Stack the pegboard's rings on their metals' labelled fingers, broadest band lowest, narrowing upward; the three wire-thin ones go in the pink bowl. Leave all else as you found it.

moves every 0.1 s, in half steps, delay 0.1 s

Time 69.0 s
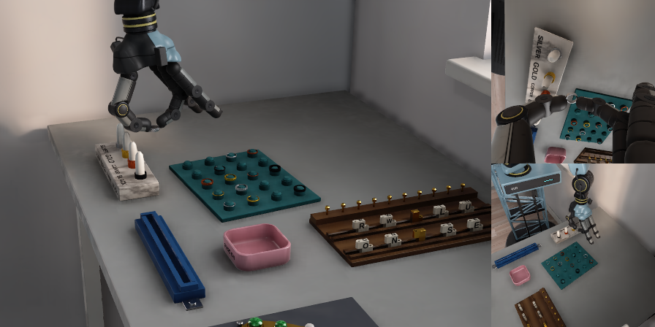C524 R459635599511599492579496561013t500478658i530615665m500515661r470615665e411462572

R438482535500494502500e460486504
R461504520e486500513
R484518509
R495514503
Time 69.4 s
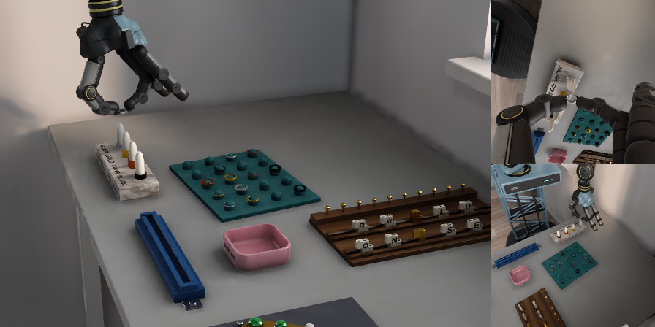C524 R446631607512599493576496565013t500478658i530615665m500515661r470615665e402459573

R498504500
hold
hold
hold
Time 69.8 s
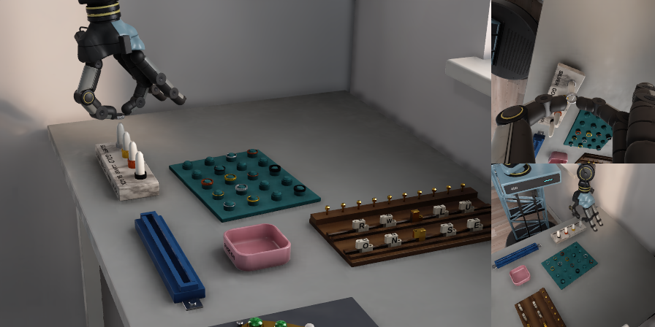C524 R445633607511599493576496565013t500478658i530615665m500515661r470615665e403460575

R500500500
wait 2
R500508500
R500516498
R502528500
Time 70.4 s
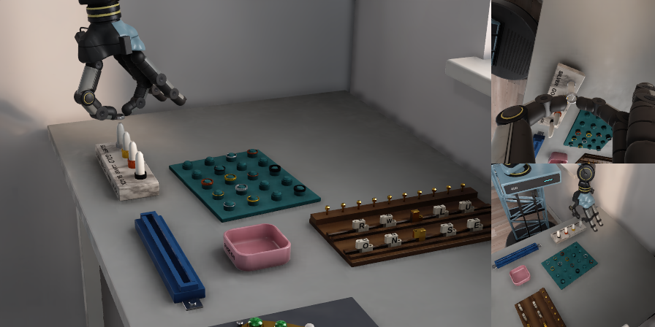C524 R445634607511599493576496565013t500478658i530615665m500515661r470615665e403460575

R502534500
R500538500
R500536500
R500528500
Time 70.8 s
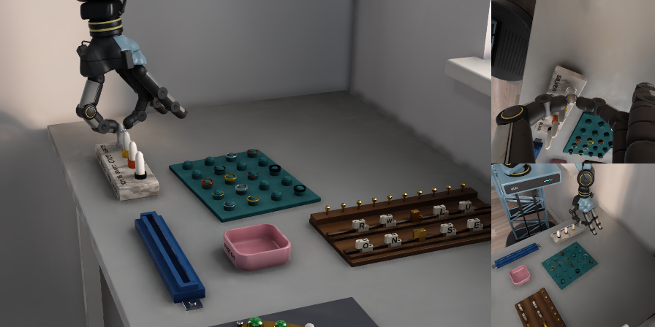C524 R445641607511599493576497565013t500478658i530615665m500515661r470615665e407464581

R500518500
R500510500
hold
hold
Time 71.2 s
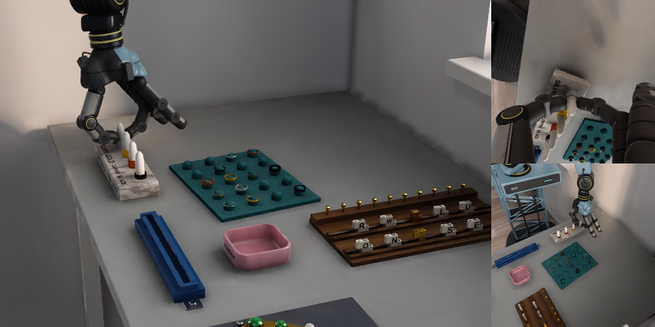C524 R445645607511599493576496565013t500478658i530615665m500515660r470615665e409467585

R500498500t500501500i500505496m500498499r500505496
R500492500i500502499m500499500r500502499
R500470498t500499500i500501500m500501500r500501500
R502446498i500499501
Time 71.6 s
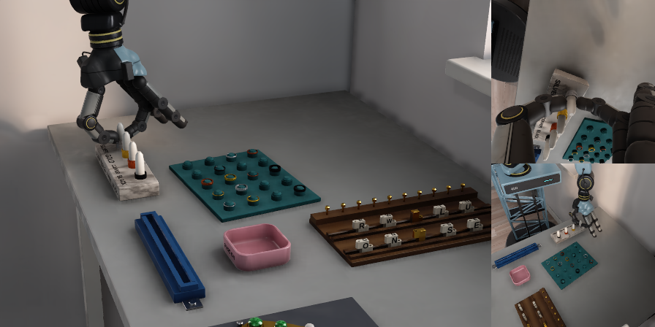C524 R445645607511599493576496565013t500478658i530616664m500514660r470616665e408467585

R509444496500498500500t500498500m500502500r500499501
R521458494t500497500i500502498m500506500r500503498
R546482487500498502500t500494500i500506495m500509500r500506495
R569502478503498504500t500491500i500507494m500511500r500506495
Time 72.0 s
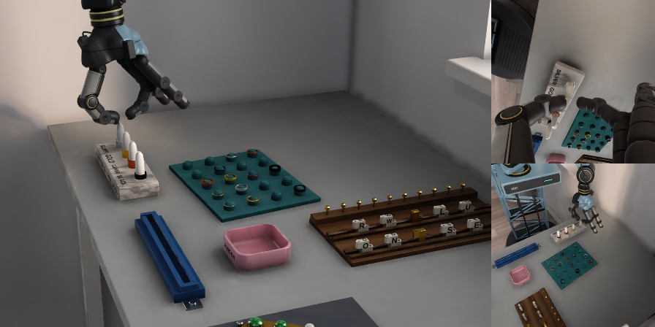C524 R447634606511599493575496566017t500476658i530616665m500516661r470616665e405461575

R583514475503498504500i500506494m500509500
R585516475502496502500t500496500i500504496r500505496
R583516475502494502500t500499500r500505496
R582516473505494503500
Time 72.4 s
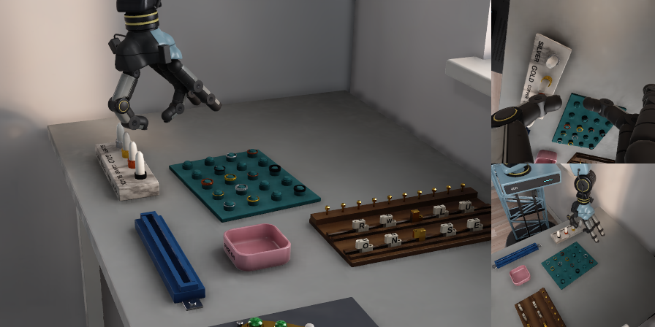C524 R464636602509599495574497567035t500469658i530622659m500527661r470621661e417464569

R584514473505496503500i500501499
R583514475505496503500r500502498
R583514475505496503500
R585514475504494501500
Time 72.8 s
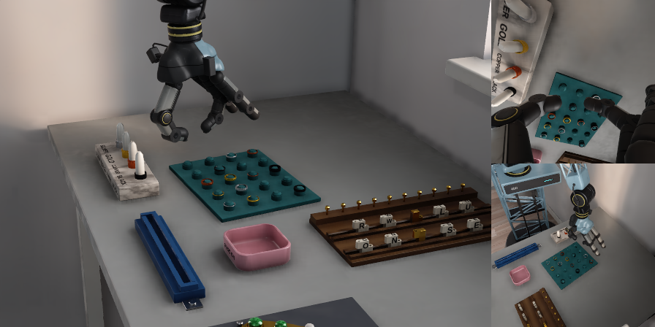C524 R482639596506600498571497570036t500469658i530624657m500528661r470623659e431470561

R583514475504494501500
R581516476502496502500r500503497
R583516475502496502500
R580514474502496502500
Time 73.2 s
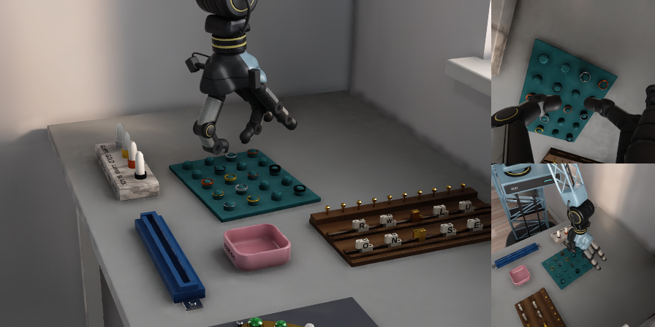C524 R500643591504600501569497573036t500469658i530624657m500528661r470623659e443478553

R571512478502498502500
R556510483
R531504492502500500500
R510500498
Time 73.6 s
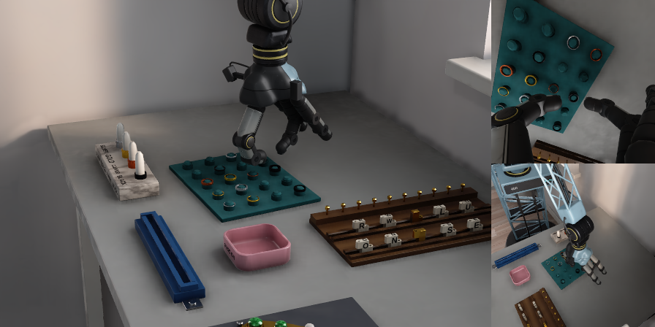C524 R515646586502600502567497574036t500469658i530624657m500528661r470622659e452485547

hold
hold
R500500500
hold
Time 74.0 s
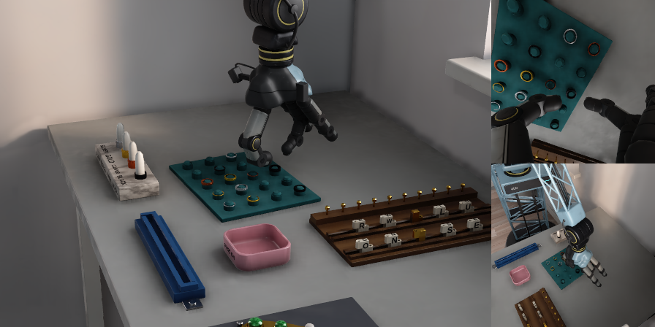C524 R516646585502600503567497574036t500469658i530624657m500528661r470622659e453486546

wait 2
R500512500t500504500m500496500r500502498
R500522498t500505500m500494500
R500522498t500505500
R500514498t500504500m500494500r500503497
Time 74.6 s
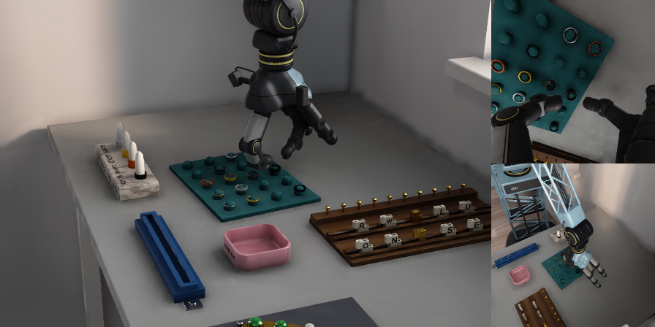C524 R517648585502600503567496574031t500471658i530624657m500526661r470622660e454487546

R500508500t500503500m500494500
Rt500503500m500494500
Rt500503500m500494500
Rt500504500m500494500
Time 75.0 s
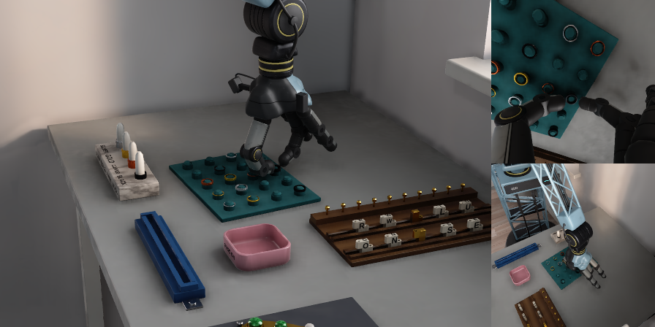C524 R517650585502600503567496574020t500475658i530624657m500519661r470621660e455488547

Rt500504499m500494499
Rt500505499m500494499
Rt500500499i500499501m500498499r500503497
Rt500500499i500497503m500498498r500502498
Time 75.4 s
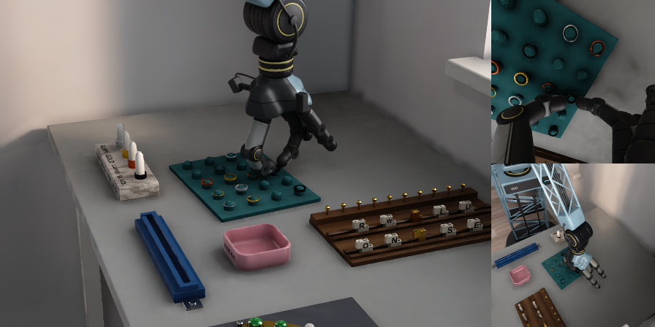C524 R516650585503600503567496574013t500478659i530624657m500514661r470621660e455488547

R500500500r500501499
R500498500i500496504
R500496500
R498492498i500497503r500502498
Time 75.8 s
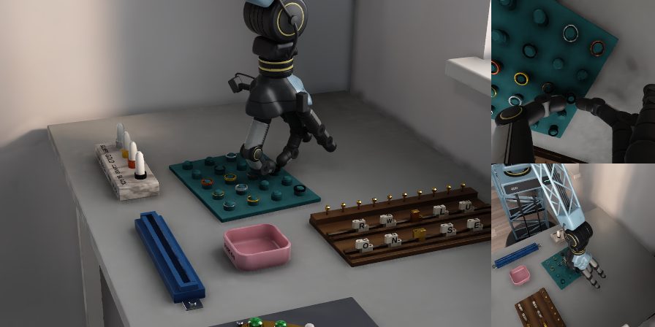C524 R517650585502600503567496574013t500477658i530622659m500514660r470619662e455488547

R493476497t500502500i500498501m500498500
R483460495t500502499i500500499r500502498
R451460489
R421468483e452450483
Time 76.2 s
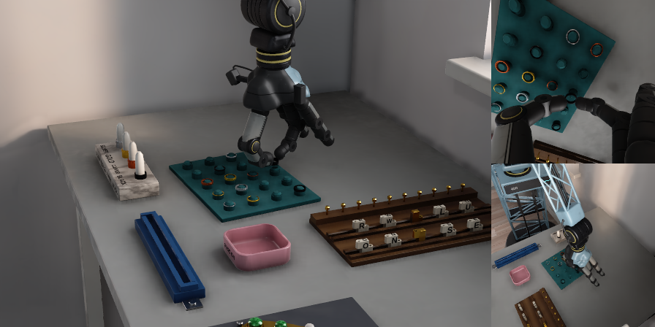C524 R515645585503600503567496574013t500477658i530617664m500514660r470617663e452484546

R404472479
R397474476
R395474474
R395474474
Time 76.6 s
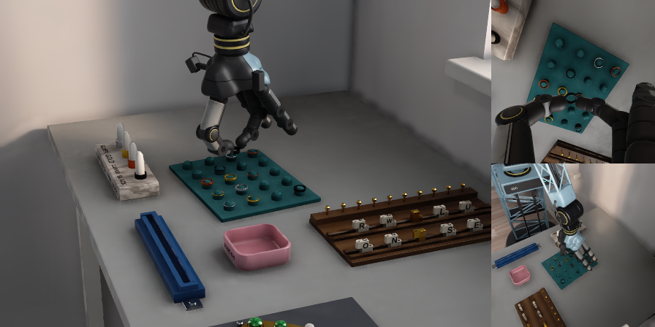C524 R495639581503600503567496574013t500478658i530615665m500514661r470616664e440473543

R397472474
R397474476
R402476477
R410480479
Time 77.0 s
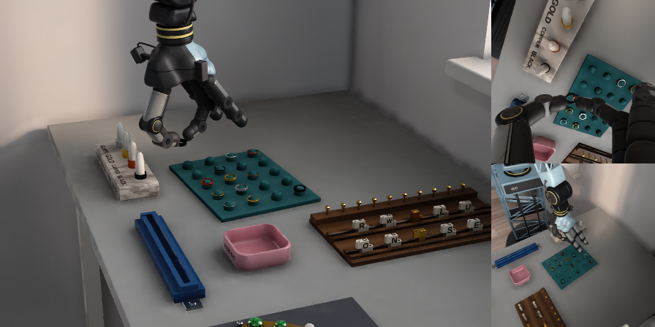C524 R473633575504600503567496574013t500478658i530615665m500514661r470616664e424462541

R438500486
R466518493
R489518498
R496508499
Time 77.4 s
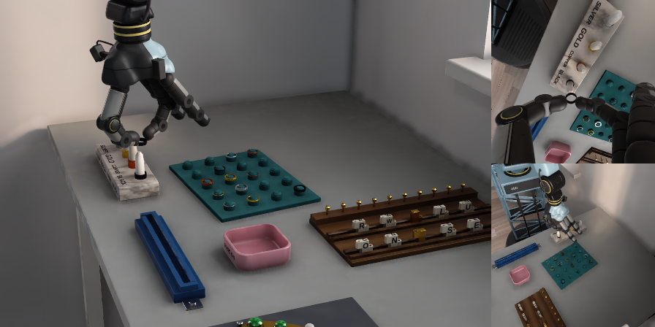C524 R458632572503600503567496574013t500478658i530615665m500514661r470616664e417458541

hold
hold
R502500500
hold
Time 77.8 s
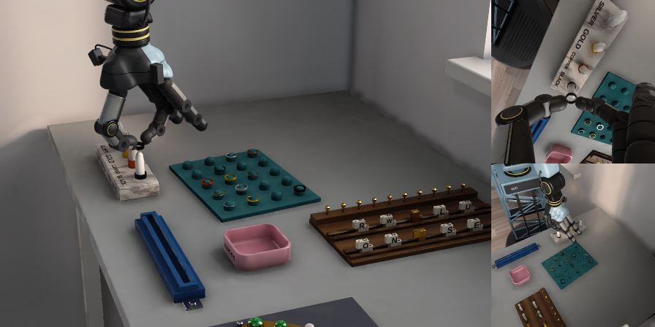C524 R458633572503600503567496574013t500478658i530615665m500514661r470616664e418458542

hold
hold
R500506500
R500516502
R500526502
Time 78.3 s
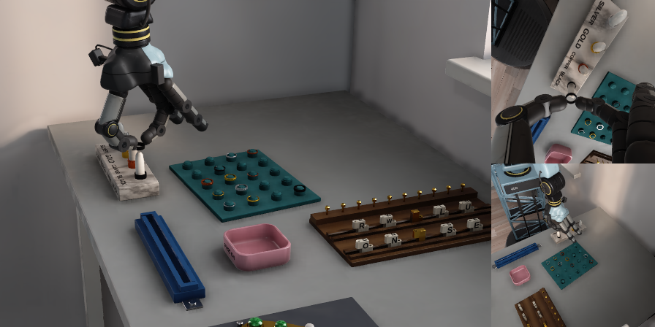C524 R458634572503600503567496574013t500478658i530615665m500514661r470616664e418458542

R500534500
R500538500
R500536500
R500528500
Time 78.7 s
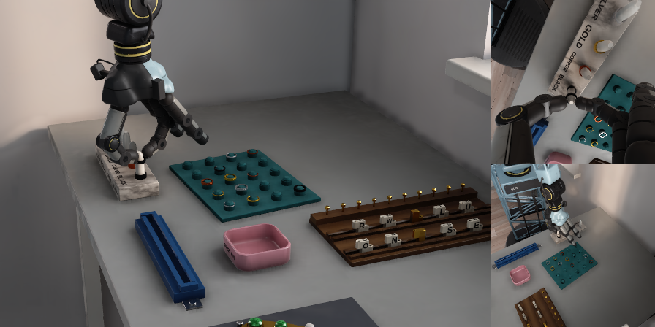C524 R458641572502600503567497574013t500478658i530615665m500514661r470616664e425463546

R500518500
R500510500
hold
hold
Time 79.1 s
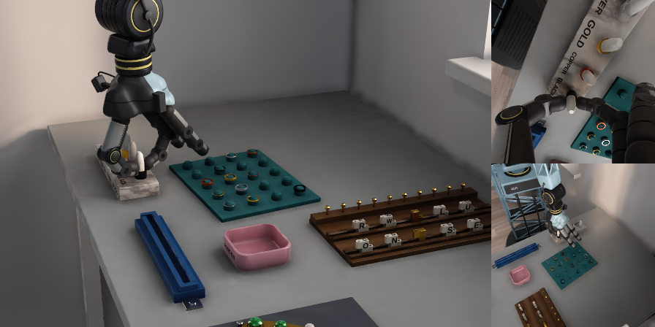C524 R458645572502600503567496574013t500477658i530615665m500514661r470616664e428465549

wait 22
R500500500t500501500i500505496m500498499r500503497
R500494500i500502499m500499500r500501499
R500472500t500499500i500501500m500501500r500501500
R500452500
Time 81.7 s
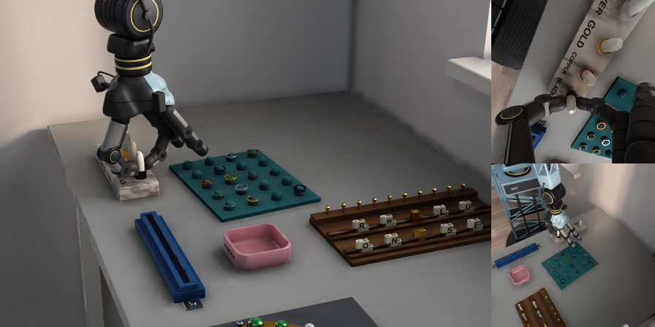C524 R458645572502600503567496574013t500477658i530616665m500514661r470615665e428465549

R504446499500498500500t500498500i500499501m500502500
R512456500500494500500t500497500i500502498m500505500r500504497
R533484500500488500500t500494500i500506495m500509500r500506495
R553512498500482500500t500492500i500508494m500511500r500506495
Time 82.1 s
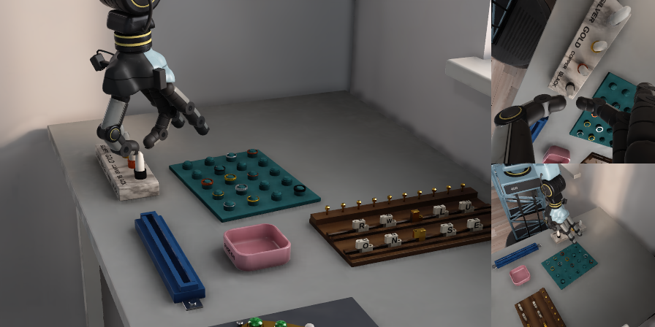C524 R459634572503600503566496575016t500476658i530615665m500516661r470617664e419459542

R567530499500474502500t500492500i500507494m500510500r500504496
R571534498500468500500t500495500r500505496
R573534498500468500500t500499500i500502498
R571532500500470500500t500501500i500503497
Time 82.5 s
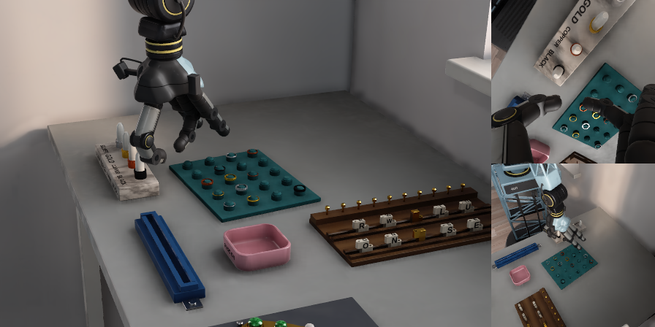C524 R472639572502600503550497586035t500468658i530622659m500527661r470620661e431466539

R561526500500478498500r500504496
R547520499500486498500i500504496
R526510499500492498500r500503497
R510504498r500504496
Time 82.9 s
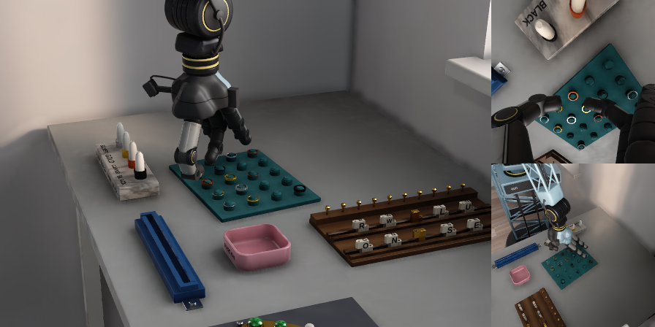C524 R485645571501600503535497594036t500469658i530622660m500528661r470622660e442474535

R500500500r500503497
hold
hold
hold
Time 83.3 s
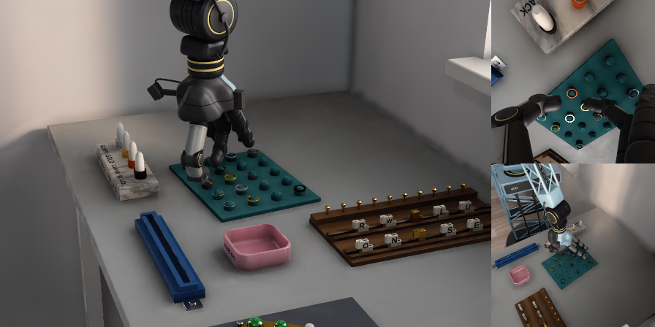C524 R487646571501600503533497594036t500469658i530622660m500528661r470621661e443474535

Rr500503497
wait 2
R498512500t500504500i500503497m500496499r500505495
R496524503t500505500m500494499
R498524502t500505500
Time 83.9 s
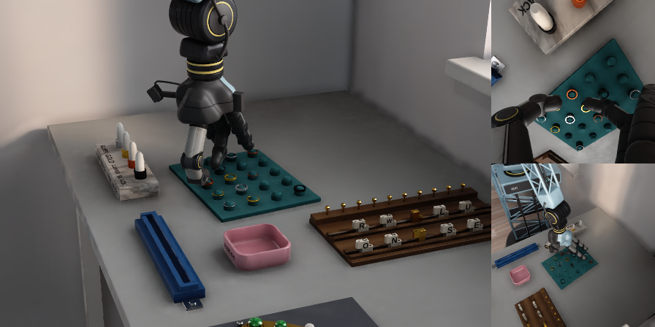C524 R486648571501600503533497594033t500470658i530622660m500527660r470619662e443475536

R498516502t500504500m500495500
Rm500495500
Rt500503500m500495500
Rt500503500m500495500
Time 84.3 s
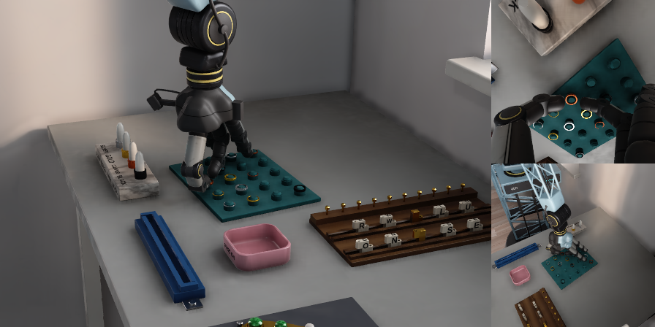C524 R486651572501600503533497594022t500475658i530621660m500520660r470619662e445477538

Rt500504500m500495500
Rt500504500m500495500
Rt500504500m500495500
Rt500505499m500495500
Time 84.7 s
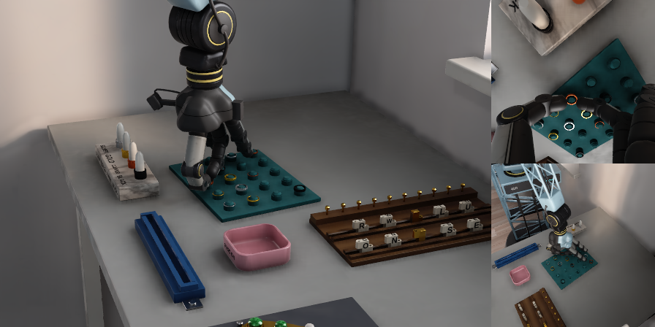C524 R486650572501600503533497594013t500478659i530621660m500515661r470619662e445477538

Rt500500499i500503497m500499499r500505496
Ri500502499r500503497
R500500500i500501499m500498498r500502498
R500496500t500502499m500497499
R500492500i500498501r500502498
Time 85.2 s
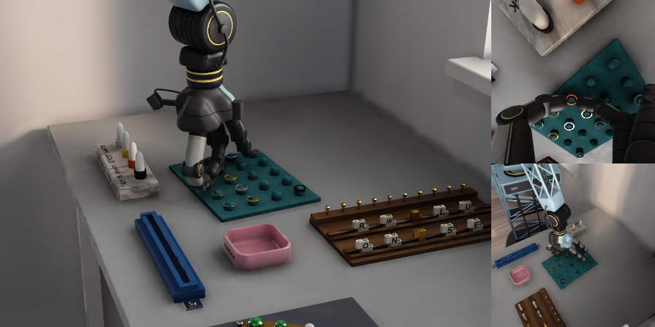C524 R486650572501600503533497594013t500478658i530622660m500514660r470618663e445477538

R494474501i500497503
R483456506500502500500
R452450516500506500500i500498502
R424454528500508500500i500499500
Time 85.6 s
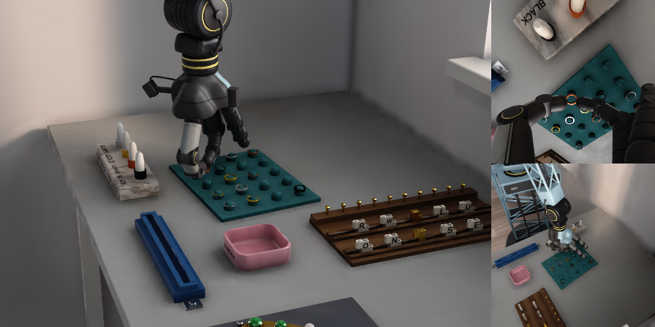C524 R483643573502600503535497594013t500478658i530619662m500515661r470617664e441473537

R409456535500510500500i500501499
R407456533500512502500i500501499
R411460532500512502500i500499500
R420468528500510502500
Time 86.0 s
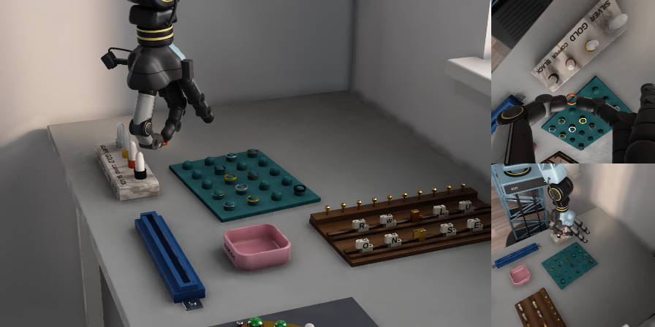C524 R464634580502600503542496591013t500478658i530619661m500515661r470617664e425462542

R443492522500506502500
R469516510
R491518504
R498508500
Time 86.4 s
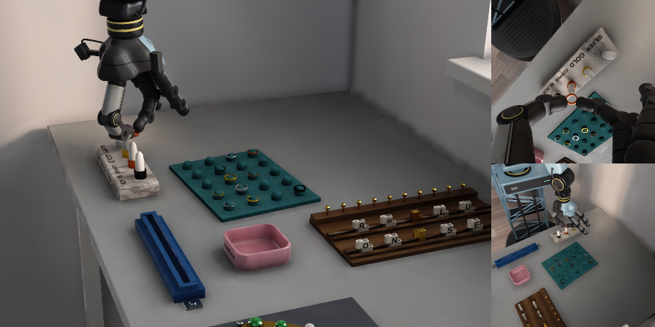C524 R454633584502600503546497589013t500478658i530617662m500515661r470617664e417459546

hold
R500500500
hold
hold
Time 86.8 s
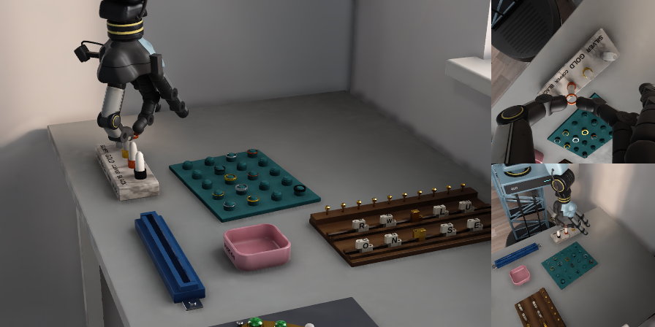C524 R453634584502600503546497589013t500478658i530617662m500515661r470617664e418459546

hold
R500508500
R498518500
R498528500
R500534502
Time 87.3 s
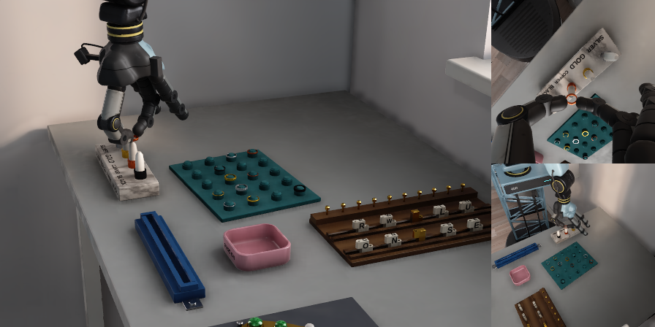C524 R453635584502600503546497589013t500478658i530617662m500515661r470617664e420460547

R500536500
R500536500
R500524500
hold
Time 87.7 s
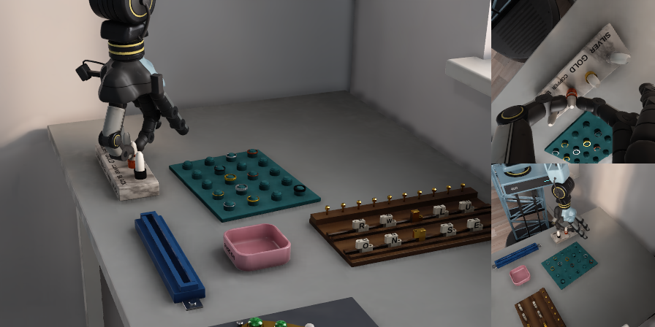C524 R453643584501600503546497589013t500478658i530617662m500515661r470617664e426465553

hold
hold
R500500500t500501500m500498499r500503497
R500494500m500499500r500501499
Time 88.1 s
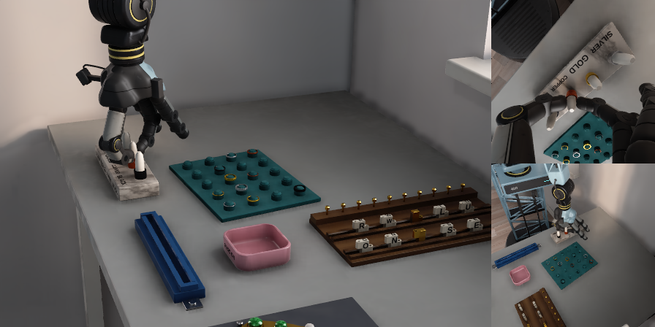C524 R453644584502600503546497589013t500478658i530617662m500515660r470617664e426465554

R500472500t500499500m500501500r500501500
R502452500
R515452495t500498500m500502500
R535468493500498500500t500497500i500502498m500505500r500504497
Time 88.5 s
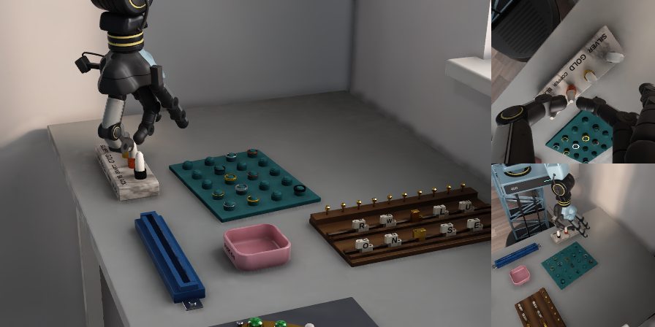C524 R454637584502600503545496589014t500478658i530617662m500515660r470616665e422462550

R557492490500496500500t500494500i500505497m500508500r500506495e524510467
R571512488500494500500t500492500i500505497m500511500r500506495
R577522487500494500500t500492500i500504497m500510499r500504496
R577524488500492500500t500495500i500502498r500505496
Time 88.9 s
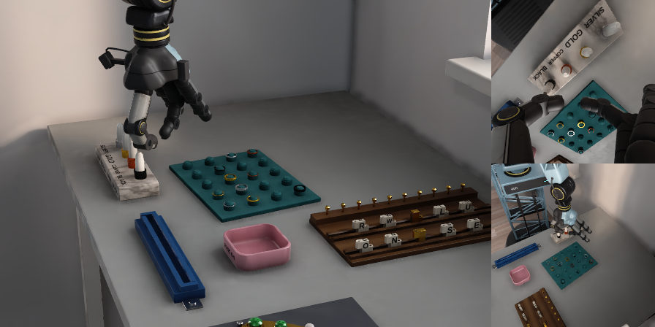C524 R467637581502600503542497591029t500472658i530622659m500524660r470620661e426463543

R575522487500492500500t500499500i500502498m500503500
R577522487500492500500
R577522487500494498500
R573522487500494498500
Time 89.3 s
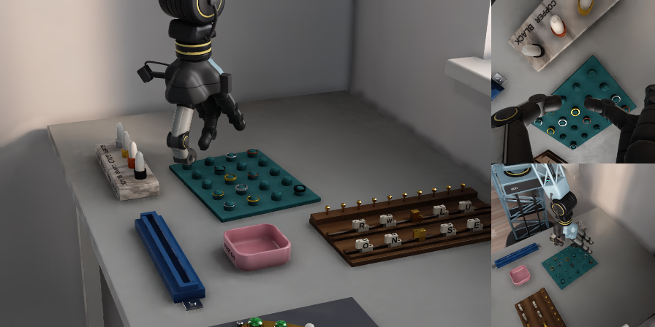C524 R483642579501600503537497593036t500469658i530624657m500529660r470624658e438471539

R563520489
R549514490502496498500
R527508494
R510502498
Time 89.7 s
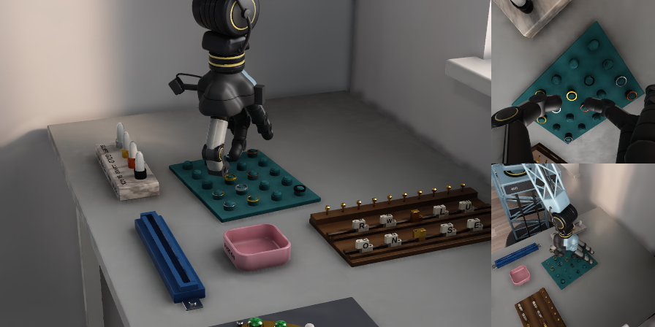C524 R496645576501600503534496594036t500470658i530624657m500529660r470624657e446478535

hold
hold
hold
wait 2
R500514500t500505500m500496500
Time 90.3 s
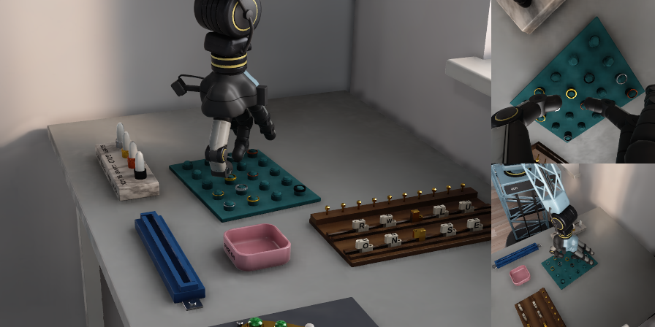C524 R496646576502600504534496594036t500470658i530624657m500529660r470624657e447478535

R500526500t500507500m500495500
R500524500m500495500
R500514500m500495500
Rm500495500
